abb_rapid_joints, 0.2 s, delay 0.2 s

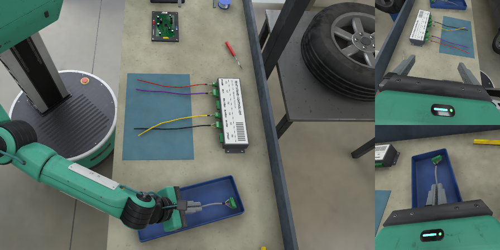R joints 70 3 -54 28 -90 48 -52, 899 -11 36, 44 65 -62, 83 -56 0, 4. L joints -14 56 44 121 -82 85 -31, 449 466 202, 56 -54 -63, -70 -71 -2, 110. Torso joints 584. Camera 954 -217 937, -26 38 -89, 73 68 8
T_ROB_R: MoveAbsJ [70.1,3.3,-54.4,28.1,-90.3,48.4,-52.3], vmax, fine, tool0;
T_ROB_R: g_MoveTo 3.7;
T_ROB_L: MoveAbsJ [-13.7,55.7,44.4,120.7,-81.5,84.6,-30.5], vmax, fine, tool0;
T_ROB_L: g_MoveTo 110.0;
Set_torso [583.5];

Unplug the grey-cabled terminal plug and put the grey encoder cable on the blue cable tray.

T_ROB_R: MoveAbsJ [69.7,2.2,-53.8,25.4,-89.4,47.8,-55.1], vmax, fine, tool0;
T_ROB_R: g_MoveTo 0.0;
